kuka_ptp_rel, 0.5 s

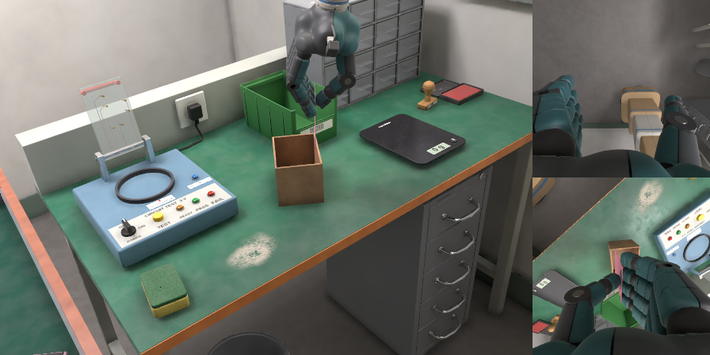R joints -24 92 84 85 -60 27, 319 -755 251, 9 -19 -98, 80 -58 19, 0, tips 0 -14 179, 43 9 183, 14 9 183, -14 9 183, -43 9 183. L joints 54 16 63 18 -116 99, 653 241 309, 0 0 -100, 0 -100 0, 156, tips 0 97 180, 43 -93 183, 14 -93 183, -14 -93 183, -43 -93 183. Torso joints 636. Camera 913 -7 678, -44 -72 -54, -82 57 -9

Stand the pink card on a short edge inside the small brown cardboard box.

R: PTP_REL {A1 10.98, A2 -7.73, A3 -15.57, A4 -0.53, A5 -8.58, A6 -18.43}
L: PTP_REL {A1 -0.04, A2 0.07, A3 0.02, A4 0.07, A5 0.01, A6 -0.02}
